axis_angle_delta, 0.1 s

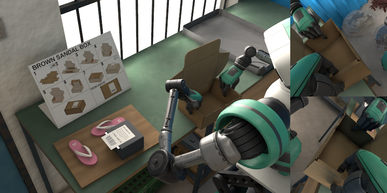R 360 -218 869, 1 -1 -100, 12 99 -1, 9, tips 14 30 124, 16 62 124, 7 45 59, -10 43 57, -22 42 51. L 382 8 879, 1 1 -100, 11 99 1, 0, tips 15 -42 122, 16 -60 123, 7 -45 63, -10 -43 56, -22 -41 51. Base. Camera -189 792 1867, 54 -48 -69, -66 -75 1

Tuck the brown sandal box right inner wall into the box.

right position: 0.5 0.1 0.0; rotation: -0.05 0.82 0.58 0.9; gripper: 1.0; thumb: 0.0 -0.1 0.0; index: 0.0 0.1 0.0; middle: 0.0 0.0 0.1; ring: 0.0 0.0 0.0; little: 0.0 0.0 0.0
left position: 0.1 0.1 -0.8; rotation: 0.86 0.51 -0.09 0.7; thumb: 0.4 -2.6 -1.3; index: 0.5 2.6 -1.3; middle: 0.0 0.0 0.0; ring: 0.0 0.1 0.0; little: 0.0 0.0 0.0
base: 0.0 0.0 0.0
